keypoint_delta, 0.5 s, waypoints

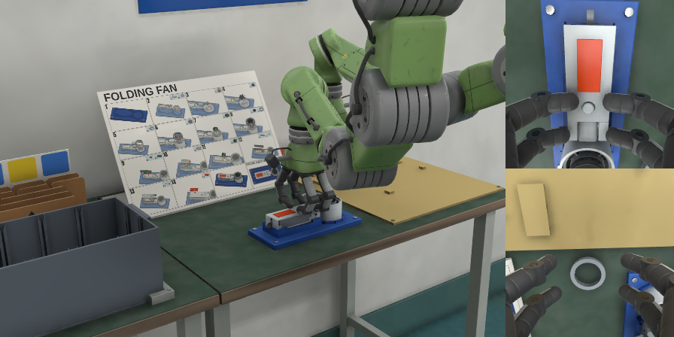R 160 454 1443, 0 100 1, 54 0 -84, 62, tips 19 -39 146, 18 39 146, -18 39 147, -18 -39 146. L 88 505 1263, -2 100 -1, -55 -1 84, 19, tips 18 18 128, 18 -17 127, -18 -26 129, -18 24 129. Base. Camera 1327, -1 31 95, 100 3 0

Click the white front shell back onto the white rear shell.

R499501502498500504503500496t500499500i500500500m500501499r500500500 L500499502481501524516500470t500514503i500482503m500494502r500508501 B500501500
